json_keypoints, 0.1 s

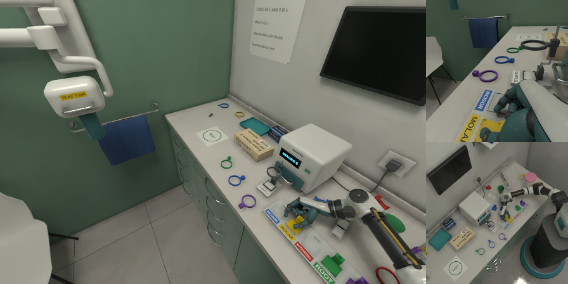R 375 -314 29, -26 61 -75, 87 48 9, 19, tips 23 23 124, 15 70 125, 6 44 74, -10 40 66, -21 39 59. Base. Camera 68 -8 669, 77 -2 -63, -3 -100 0
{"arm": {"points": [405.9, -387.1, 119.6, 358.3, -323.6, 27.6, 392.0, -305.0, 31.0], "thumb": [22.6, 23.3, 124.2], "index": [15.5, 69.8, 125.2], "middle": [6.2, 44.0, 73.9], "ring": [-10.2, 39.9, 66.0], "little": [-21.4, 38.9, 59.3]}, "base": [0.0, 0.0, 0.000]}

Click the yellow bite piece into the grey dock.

{"arm": {"points": [405.6, -383.0, 127.0, 365.4, -316.4, 34.8, 386.7, -304.7, 37.2], "thumb": [-2.2, 28.3, 122.3], "index": [15.4, 68.6, 125.2], "middle": [6.1, 44.2, 74.0], "ring": [-10.2, 39.9, 66.1], "little": [-21.0, 39.0, 59.3]}, "base": [0.0, 0.1, 0.000]}
